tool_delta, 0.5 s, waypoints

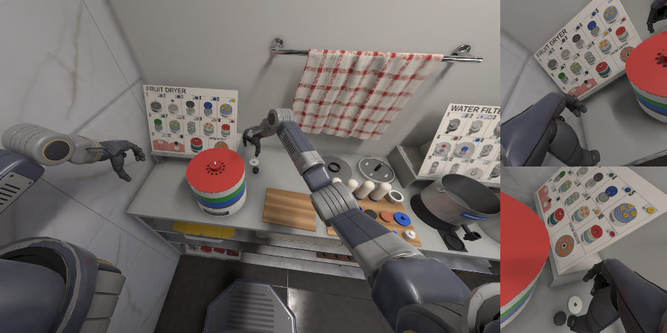R 4 534 548, -7 100 -5, -61 0 79, 43, tips 15 7 124, 15 87 126, 6 43 74, -10 40 66, -21 39 60. L -375 429 352, 0 100 0, -2 0 -100, 69, tips 15 -5 124, 24 -88 125, 6 -89 125, -10 -40 66, -21 -39 59. Base. Head 5 50. Camera 1501, 0 77 64, 100 0 0

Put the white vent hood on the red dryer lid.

R487501523501499492500t500500500i500501500m500500500r500500500l500500499 L500500500500500500501t500500500i500500500m500500500r500500499l500500500 E501499
